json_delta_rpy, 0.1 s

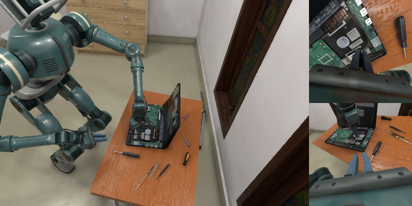R 393 -85 134, 52 71 -48, 80 -60 -1, 14. L 504 92 63, 1 1 -100, -39 -92 -1, 9. Base. Camera 894 -559 1069, -30 64 -71, 88 47 5

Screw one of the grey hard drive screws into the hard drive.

{"left": {"position": {"x": 0.3, "y": 0.0, "z": 3.0}, "rotation": {"roll": 0.2, "pitch": 0.1, "yaw": -2.4}, "grip": 0.00}}
